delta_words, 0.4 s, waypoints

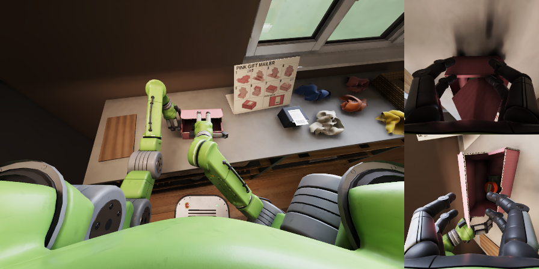R 6 503 350, 1 56 83, 0 83 -56, 56, tips 19 -36 147, 18 35 147, -18 36 147, -18 -36 147. L -142 642 446, 21 98 1, 0 -1 100, 60, tips 19 38 146, 18 -38 147, -18 -38 147, -18 38 146. Base. Head 0 60. Camera 736, 0 87 50, 100 0 0

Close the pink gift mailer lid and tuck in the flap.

R left 4 up 30 away 20 tipnear 13 ccw 1 open 1t500500500i500501500m500501500r500500500 L down 12 near 5 tipnear 1 tipleft 1 open 1t500500500i500500500m500489502r500495500 B500500500
